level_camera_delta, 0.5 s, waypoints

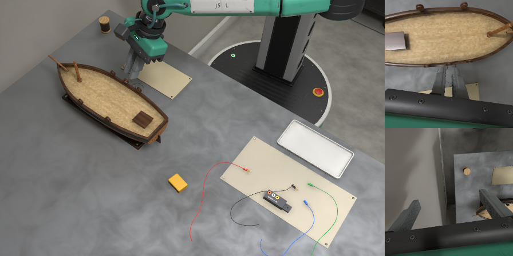R -289 619 1033, 0 100 0, 86 0 -50, 110. L -125 817 723, -35 92 -18, -61 -7 79, 12. Camera 1778, 2 83 56, 100 -3 0

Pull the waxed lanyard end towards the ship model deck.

R499501500 L480510476517469486500
